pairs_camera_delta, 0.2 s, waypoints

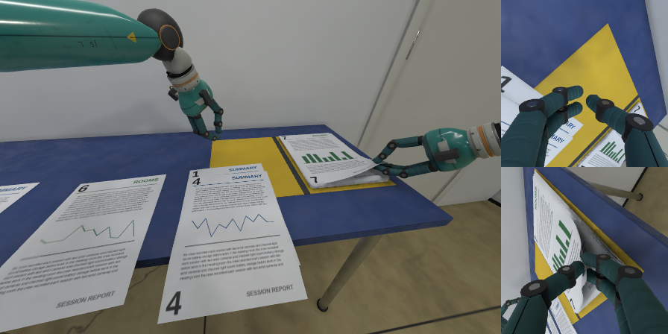R 342 -11 435, -48 22 85, 44 90 2, 0, tips 0 -9 147, 12 4 148, -12 5 148. L -100 -101 480, 24 54 81, 48 -79 38, 3, tips 0 11 145, 12 -10 147, -12 -10 147. Base. Head 0 35. Camera 1036, 0 -82 -57

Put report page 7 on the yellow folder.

R: position x=+1 y=+1 z=+1 rotation rx=-0.4 ry=+0.3 rz=-0.3 grip=+1 thumb thumb_x=+0 thumb_y=+6 thumb_z=-2 index index_x=+0 index_y=-6 index_z=-2 middle middle_x=+0 middle_y=-5 middle_z=-2 | L: position x=+0 y=+0 z=+0 grip=+1 thumb thumb_x=+0 thumb_y=+0 thumb_z=+0 index index_x=+0 index_y=+0 index_z=+0 middle middle_x=+0 middle_y=+0 middle_z=+0 | base forward=+0 left=+0 turn_left=+0.0
